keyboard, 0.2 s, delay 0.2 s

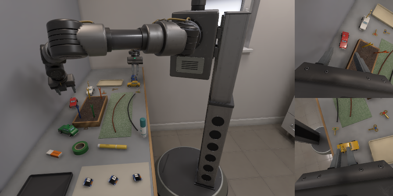R -103 427 1171, -3 87 -50, -100 0 6, 18. L -444 387 815, -18 82 54, 95 0 31, 64. Base. Camera 520, -1 48 88, 100 3 0

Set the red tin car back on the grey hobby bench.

R> d1 r38 w12 z42
